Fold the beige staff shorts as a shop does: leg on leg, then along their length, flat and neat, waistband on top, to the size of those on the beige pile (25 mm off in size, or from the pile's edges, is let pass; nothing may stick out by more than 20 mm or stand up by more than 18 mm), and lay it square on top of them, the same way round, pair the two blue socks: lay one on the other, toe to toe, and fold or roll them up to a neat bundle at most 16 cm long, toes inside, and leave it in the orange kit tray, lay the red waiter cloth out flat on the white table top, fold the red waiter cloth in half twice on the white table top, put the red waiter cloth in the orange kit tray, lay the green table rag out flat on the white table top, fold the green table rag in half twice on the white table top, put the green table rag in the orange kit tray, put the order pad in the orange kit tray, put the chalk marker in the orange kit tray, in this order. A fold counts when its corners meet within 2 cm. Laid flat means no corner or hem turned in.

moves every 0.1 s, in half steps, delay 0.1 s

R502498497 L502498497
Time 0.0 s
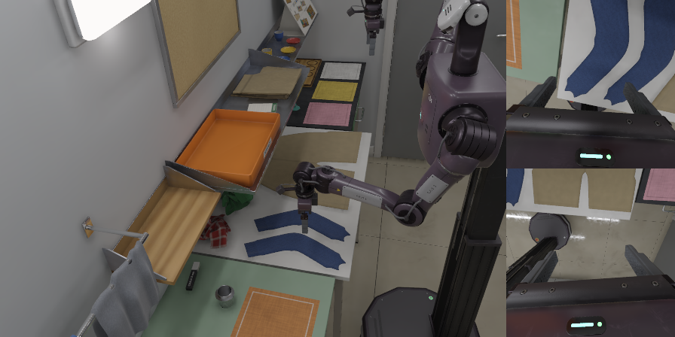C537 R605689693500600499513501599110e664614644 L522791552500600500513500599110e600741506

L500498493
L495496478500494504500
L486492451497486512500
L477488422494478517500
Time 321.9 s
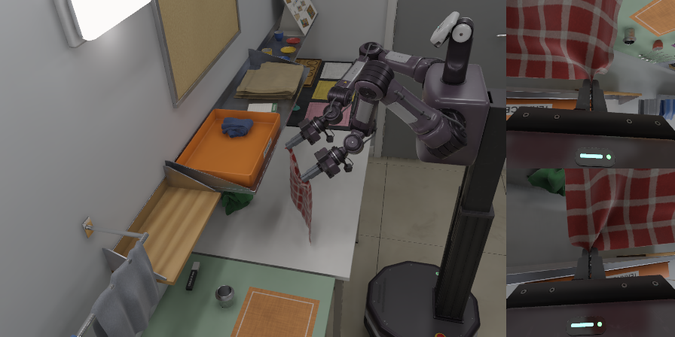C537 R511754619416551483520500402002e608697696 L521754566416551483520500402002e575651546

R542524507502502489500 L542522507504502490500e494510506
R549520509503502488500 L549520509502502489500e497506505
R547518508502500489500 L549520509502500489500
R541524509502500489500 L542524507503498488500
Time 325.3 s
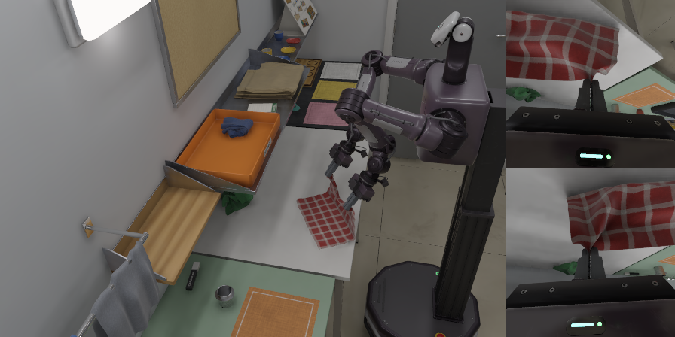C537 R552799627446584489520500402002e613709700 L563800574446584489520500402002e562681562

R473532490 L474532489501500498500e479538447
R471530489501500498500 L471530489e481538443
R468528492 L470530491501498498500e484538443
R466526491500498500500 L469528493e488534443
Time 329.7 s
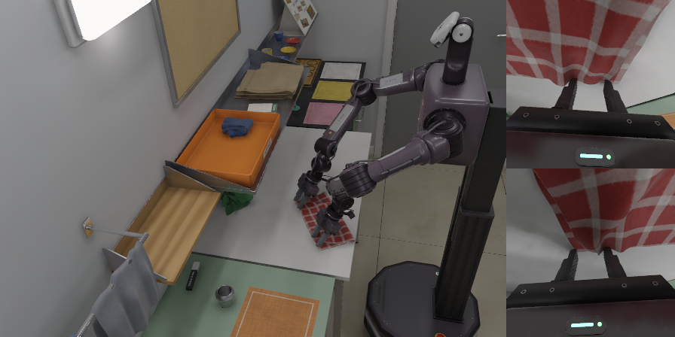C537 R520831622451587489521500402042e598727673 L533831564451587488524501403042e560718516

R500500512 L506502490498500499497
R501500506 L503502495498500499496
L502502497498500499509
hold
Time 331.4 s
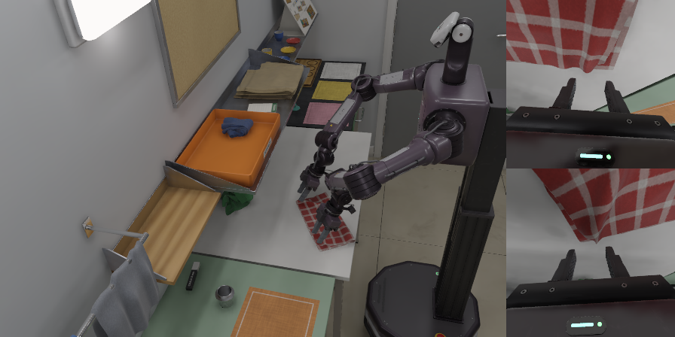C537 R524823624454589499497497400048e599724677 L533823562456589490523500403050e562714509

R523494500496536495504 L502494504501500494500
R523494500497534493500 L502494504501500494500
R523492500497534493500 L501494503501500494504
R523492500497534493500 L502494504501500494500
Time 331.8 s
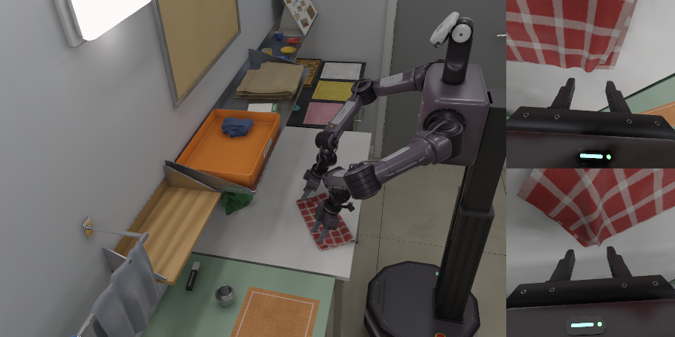C537 R528821624459591508470495405052e599727675 L533822562460591491523500403054e562713508

R523494500497534493504 L502496504501500494500
R522496499496534495500 L501496506501500494500
R522494499496534495503 L503494507501500494505
R522494499497534493500 L503494507501500494500
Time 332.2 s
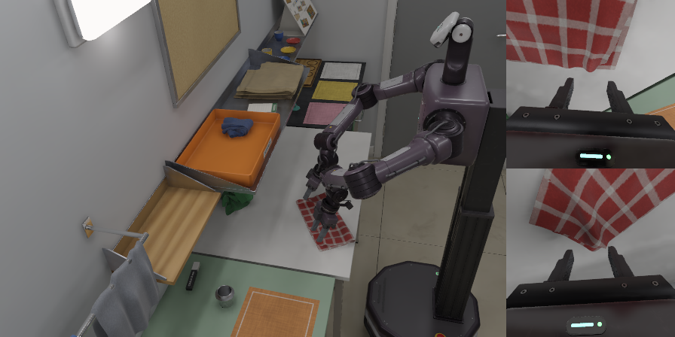C537 R533820624466593516446494416059e599730671 L533822563465593492523500403059e562712508

R523494498497534493500 L503496507500500493500
R521494497496534495500 L502496508501500494500
R521496497496534495504 L502496508501500494504
R521496497497534493500 L502496508501500494500
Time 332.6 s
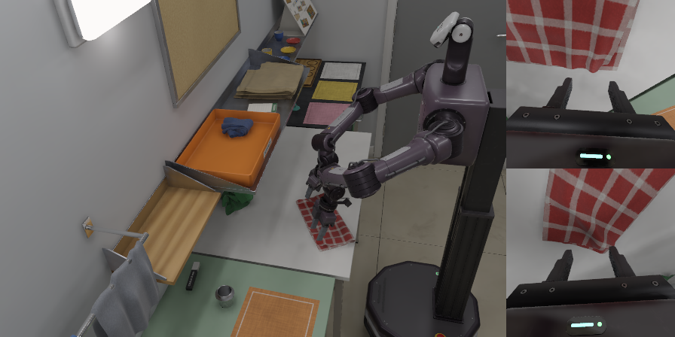C537 R537819623475595521426495433063e599733666 L533821564470595493523500403063e562711508

R520496494497534493500 L503496511501500494500
R519496495497534493500e491498469 L503496511501500494500
R519498495497534493505e489490472 L503496511501500494505
R519496493496534495500e486484473 L503498511501500494500
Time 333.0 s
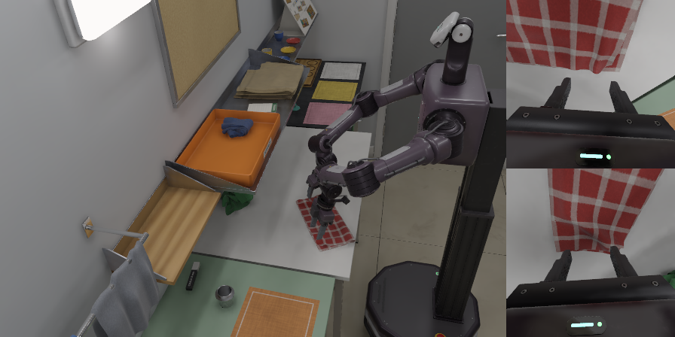C537 R541819622486596523411497455068e598734661 L533821566474596494523500403068e561711509

R519496493496534495500e487482475 L503498511500500496500
R517496492494534499500e490484486 L502498513501502494500
R517500492492534502500e495490497 L503498514501502494500
R515500491488534504500e496490507 L503498514501500494500
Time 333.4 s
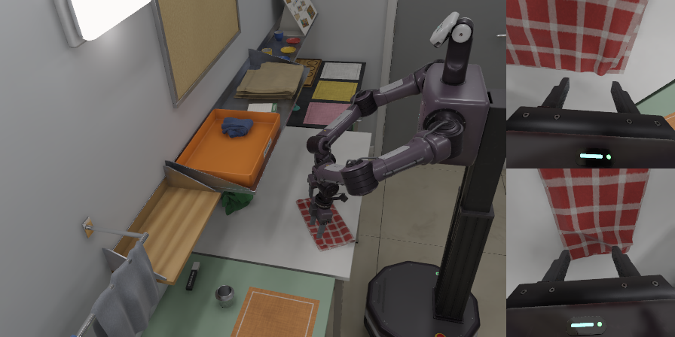C537 R544819619494597522402498480068e595731657 L533821569479598495522500402068e560711511

R515498491487534506500e498488515 L502498515501500494500
R516498489489534507500e497486517 L502500515501500494500
R516500489489534507500e497484517 L502500515501500494500
R516500486489534507500e498482518 L504500517501500494500
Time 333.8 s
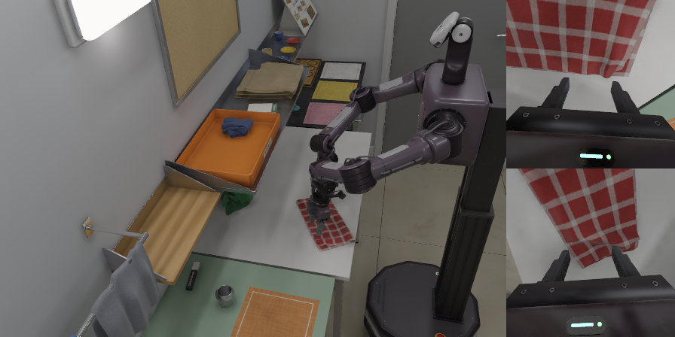C537 R547819617494599515401493507068e595729661 L533821572484599496522500403068e560712513

R516502486487534506500e498482515 L503500518501500494500
R516502486487534506500e500490514 L502500520501500494500
R515502488489534507500e506500518 L502500520501500494500
R514502485488534509500 L502500520501500494500
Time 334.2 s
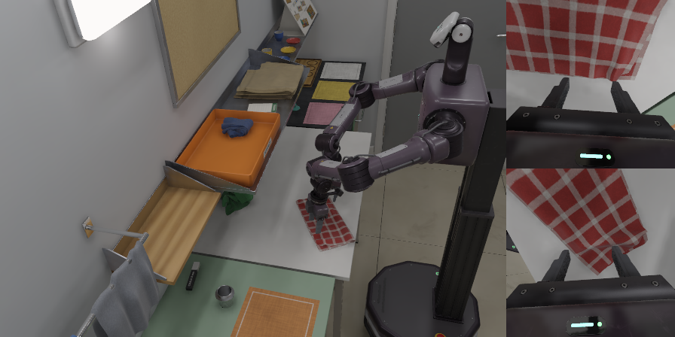C537 R550819614492599508406490534068e595725665 L533821576489599497522500402068e559712517

R512502484488534509500 L503502521501500494500
R512504484489532507500 L502502523501500494500
R512504481489534507500 L501500522501500494500
R511504483489534507500 L501500524501500494500
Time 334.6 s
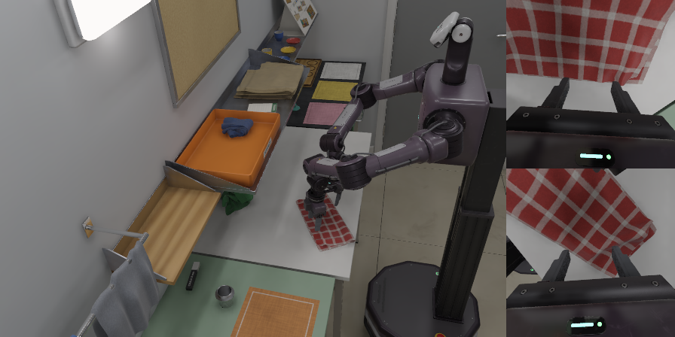C537 R552820610487599502419488558068e597729668 L533822580494600498522500402068e558714521

R511504483488534509500 L501502524501500494500
R511504483488534509500 L504502524501502494500
R512504481487534506500 L504502524501502494500
R513504480487534506500 L502502523501500494500
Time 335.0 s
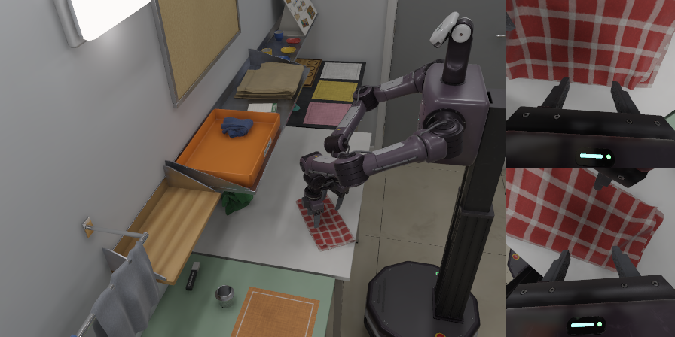C537 R554822606481598497438490578068e600733671 L533823586499600500521500402068e557715526

R512504481488534509500 L501502522501500494500
R509504482488532509500 L501502522501500494500
R510506480489532507500 L503502521501500494500
R509506482490530505500 L503502518500500496500
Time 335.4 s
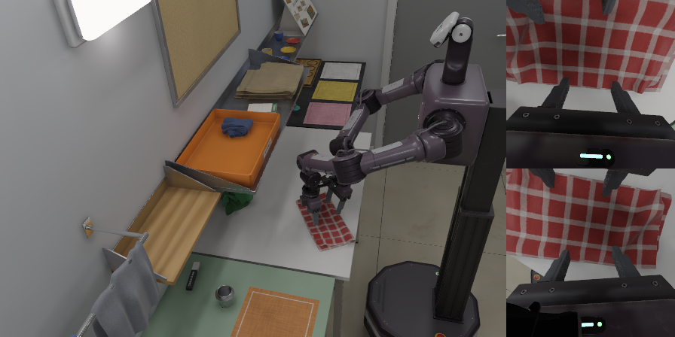C537 R555823601475597494461496592068e604738672 L533824590504600501521500402068e557716531

R509504485491526506500 L502502513500500496500
R506502490494518506500 L502502508
R504500493496510502500
R504498498497506501500
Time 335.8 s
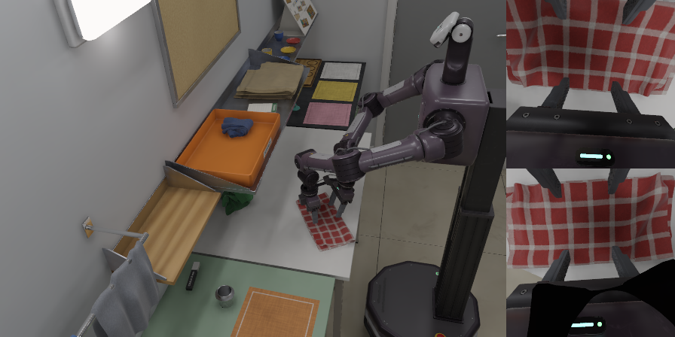C537 R557824598470595493477500597068e607742672 L533824593507600501521500402068e557717535

R503498499
hold
hold
R506514501 L502514501
R509528501 L500530500
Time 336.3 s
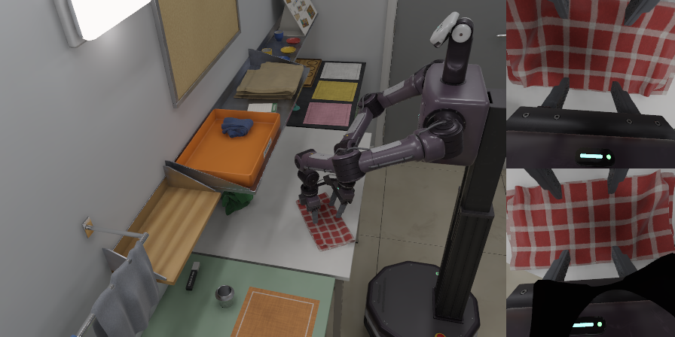C537 R557824598470595493479500598068e607743672 L533824593507600501521500402068e557718535

R509530501 L500534500
R504526500 L502526501
R503520499 L504520500
R503512499 L501512498
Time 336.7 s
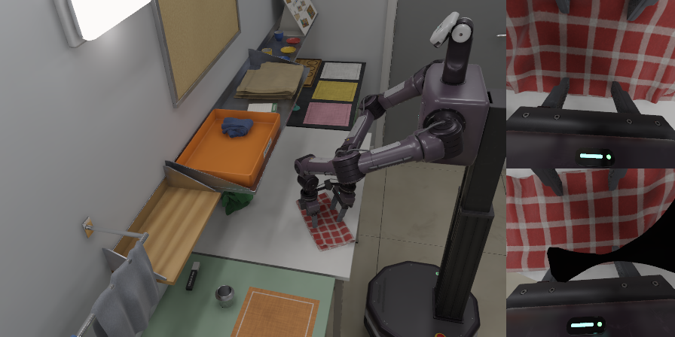C537 R558830598470595493479500598068e608745671 L533831593507600501521499402068e558721537

R502506501 L503506499
hold
hold
R502500501500500500492 L503504499501500498492
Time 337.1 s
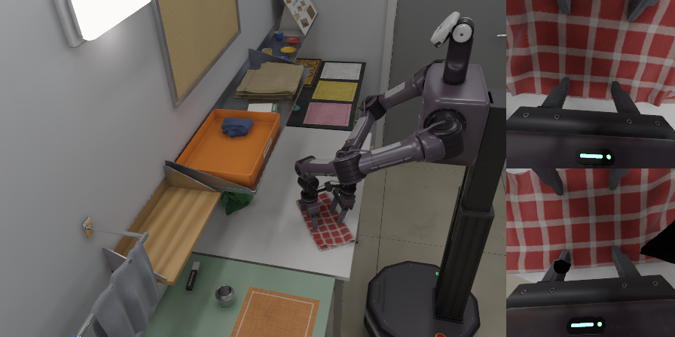C537 R558832598470595493479500598068e609745671 L533832593506600501521500402068e558722538

hold
hold
hold
hold
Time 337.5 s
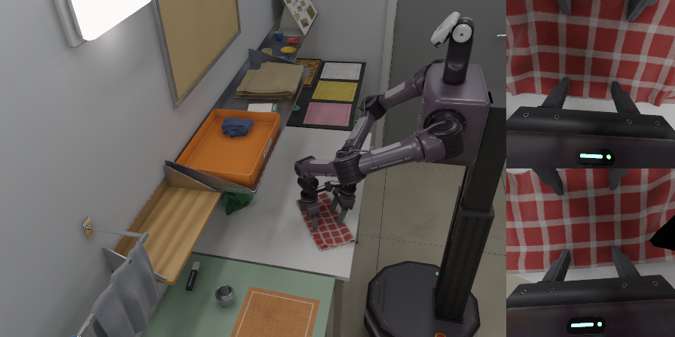C537 R558832598470595493479500598061e609745671 L533832593507600502521500402068e558722538

hold
R502500501500500500492 L504504498500500500492
hold
hold
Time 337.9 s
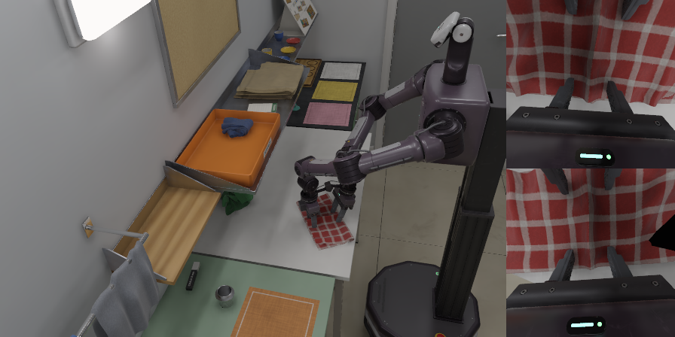C537 R558832598470595493479500598052e609745671 L533832593507600502521500402052e558722538

hold
R502500501500500500492 L504504498498500499491
hold
hold
hold
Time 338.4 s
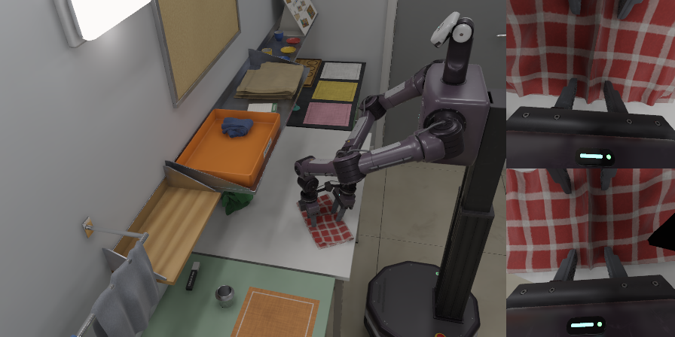C537 R558832598470595493479500598044e609745671 L533832593507600501521500402043e558722538

R500500500502500501491 L504504498500500500492
hold
R502500501500500500500
hold
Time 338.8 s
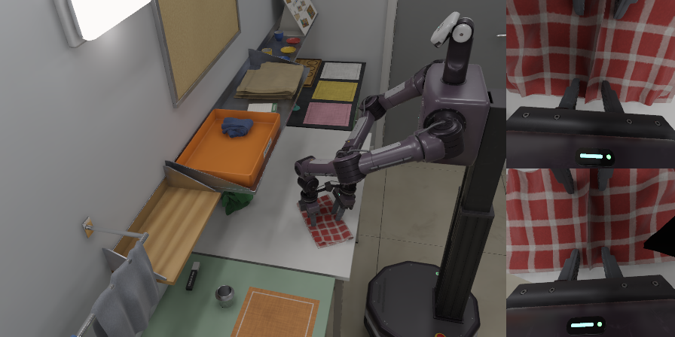C537 R558832598470595494479500598035e608745671 L533832593507600502521500402035e558722538

hold
R500502500500500500495 L504504498500500500495
hold
R503500499
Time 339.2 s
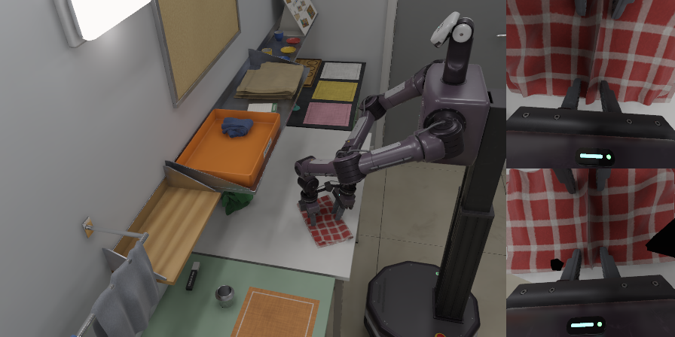C537 R558832598470595493479500598030e609745671 L533832593506600502521500402030e558722538

hold
hold
R502500501500500500492 L504504498498498499490
L504504498498498499490
hold
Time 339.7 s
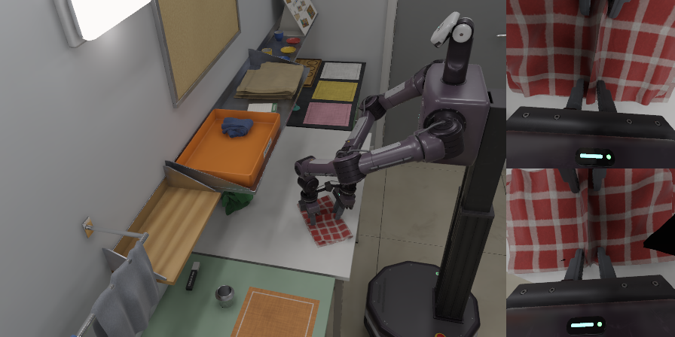C537 R558832598470595493479500598022e609746671 L533832593507600501522500402021e558722538

R500500500500500500493 L504504498500500500494
hold
hold
R503500499500500500492 L504504498498500499492
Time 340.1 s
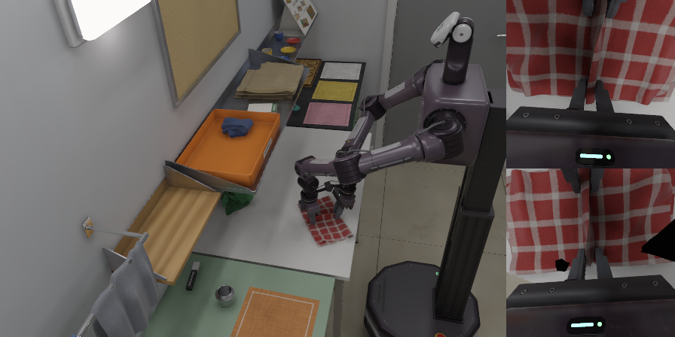C537 R558832598470595493479500598015e608746671 L533832593506600502521500402015e558722538

R503500499500500500492 L504504498498500499492
R500500500500500500495 L503502499
L503502499500500500495
hold
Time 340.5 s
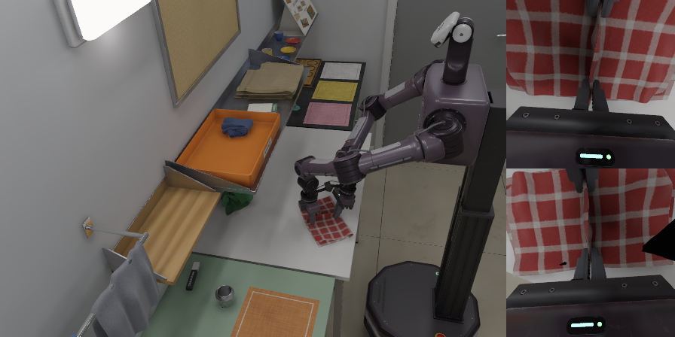C537 R558832598470595493479500598003e608746671 L533832593507600501521499402005e558722538

R503500499
hold
hold
hold
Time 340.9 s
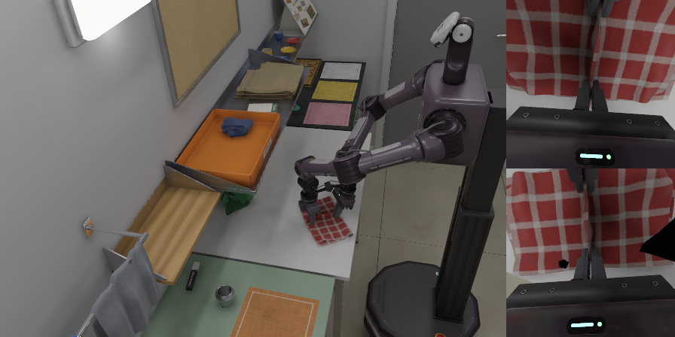C537 R558832598470595493479500598003e609746671 L533832593507600501521500402004e558722538

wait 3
R502496501 L503498499
R502490501500502500500 L503492499500502500500
R500480500 L503480499e495484504
R502470501 L503468499
R502460501 L503460499
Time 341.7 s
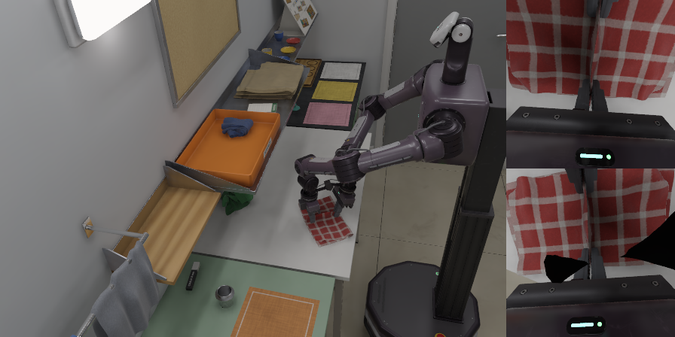C537 R558829598470595494479500598003e608745671 L533830593507600501520500402004e558720537

R502458501 L504458500
R502456501 L502456501
R502458501 L502456501
R503458499e487484502 L502454501
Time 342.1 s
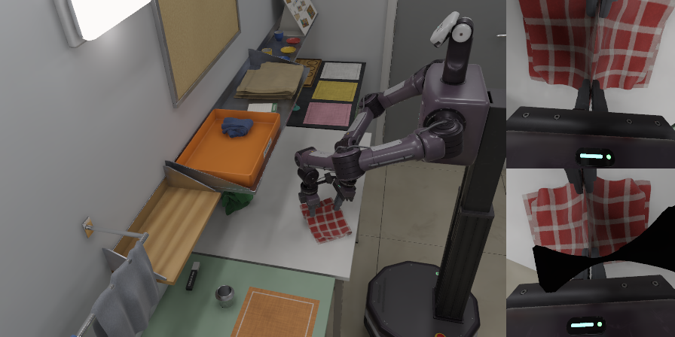C537 R558820598470595494479500598003e608744672 L533821593506600501521500402004e557715534

R503456499 L503456499
R502452501 L503452499501500498500
R502450501502500501500e480472497 L503450499503500499500
R500448500503498502500e472456497 L500448500502498501500
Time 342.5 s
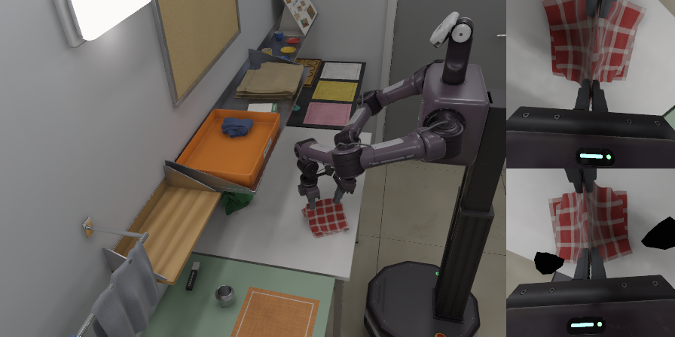C537 R558810598470595494479500598003e605741672 L533810593507600502521501402004e556711531

R500448500e470450495 L500450500502498501500
R499454502504498500500e472450497 L502454501504498500500
R500460504504496500500e475452494 L500458500504496500500
R500468504504496500500e482458496 L501468498504496500500
